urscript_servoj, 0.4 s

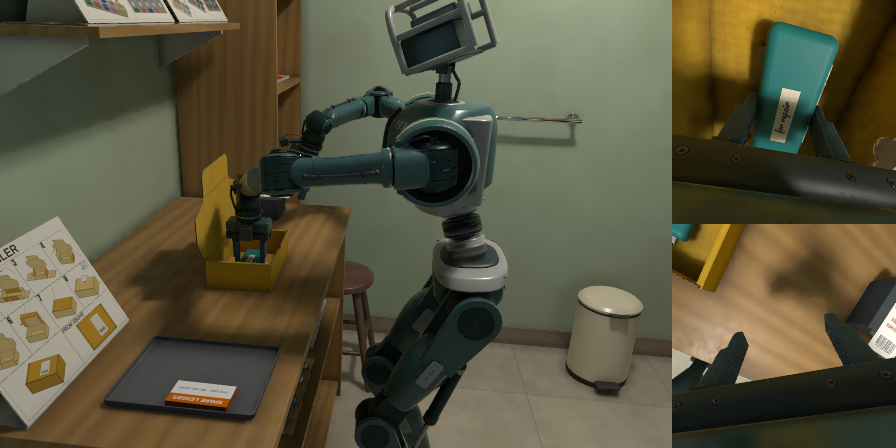R joints 100 65 -103 128 71 -75 21, 430 -247 168, 36 -1 -93, 66 -70 26, 86. L joints 85 7 -109 71 92 -70 -24, 497 4 29, 0 0 -100, -100 -3 0, 55. Torso joints 396. Base. Camera 111 1383 649, 11 -94 -34, -99 -12 2
servoj([1.7370, 1.1259, -1.7951, 2.2283, 1.2388, -1.3162, 0.3608]) # right
rq_move(56) # right
servoj([1.4896, 0.1277, -1.9039, 1.2456, 1.6083, -1.2220, -0.4132]) # left
rq_move(127) # left
set_torso([0.396])
set_base([0.000, 0.000, 0.0000])

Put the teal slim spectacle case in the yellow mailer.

servoj([1.4817, 0.1261, -1.9058, 1.2412, 1.6018, -1.2153, -0.4126]) # left
rq_move(140) # left
